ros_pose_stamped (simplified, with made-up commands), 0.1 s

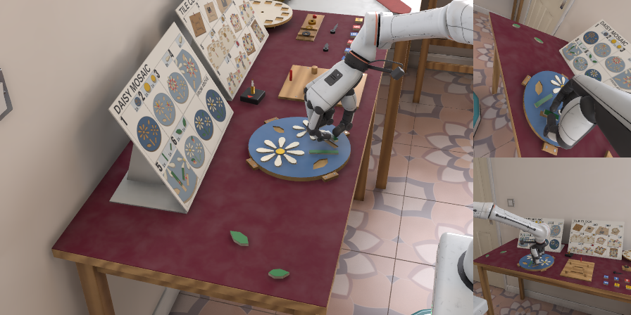R 485 -262 28, -3 -3 -100, 75 66 -4, 0, tips 24 51 154, 26 78 157, 9 62 97, -14 59 86, -30 57 78. Base. Camera 288 1040 969, 26 -75 -61, -95 -31 -3
pose: {position: {x: 0.4847, y: -0.2615, z: 0.0284}, orientation: {x: -0.413, y: -0.910, z: 0.021, w: 0.006}}
gripper: {position: 0.0000}
thumb: {thumb_x: 0.0241, thumb_y: 0.0505, thumb_z: 0.1544}
index: {index_x: 0.0259, index_y: 0.0782, index_z: 0.1572}
middle: {middle_x: 0.0094, middle_y: 0.0621, middle_z: 0.0970}
ring: {ring_x: -0.0139, ring_y: 0.0586, ring_z: 0.0860}
little: {little_x: -0.0304, little_y: 0.0569, little_z: 0.0784}
base: {forward: 0.0000, left: 0.0000, turn_left: 0.000}

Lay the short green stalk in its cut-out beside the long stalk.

pose: {position: {x: 0.4845, y: -0.2611, z: 0.0227}, orientation: {x: -0.413, y: -0.911, z: 0.017, w: 0.008}}
thumb: {thumb_x: 0.0242, thumb_y: 0.0532, thumb_z: 0.1534}
index: {index_x: 0.0259, index_y: 0.0757, index_z: 0.1559}
middle: {middle_x: 0.0093, middle_y: 0.0620, middle_z: 0.0969}
ring: {ring_x: -0.0140, ring_y: 0.0588, ring_z: 0.0856}
little: {little_x: -0.0294, little_y: 0.0566, little_z: 0.0792}
base: {forward: -0.0001, left: 0.0000, turn_left: 0.000}
